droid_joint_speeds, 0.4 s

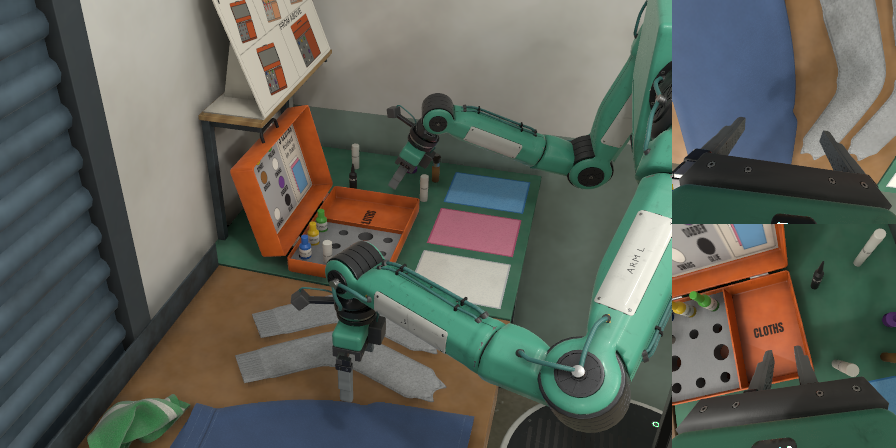R joints 15 9 -15 101 4 -88 20, 619 -214 112, 44 -3 -90, -7 -100 0, 30. L joints 22 53 -31 99 56 -92 26, 522 419 115, 0 0 -100, 0 -100 0, 110. Torso joints 771. Base. Camera 251 1264 999, 28 -78 -55, -95 -32 -3

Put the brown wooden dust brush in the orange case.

[-0.19, 0.26, 0.27, 0.18, 0.24, 0.01, -0.14, 0.70, 0.00, 0.00, 0.00, 0.00, 0.00, 0.00, 0.00, 0.00, 0.000, 0.000, 0.000, 0.000]
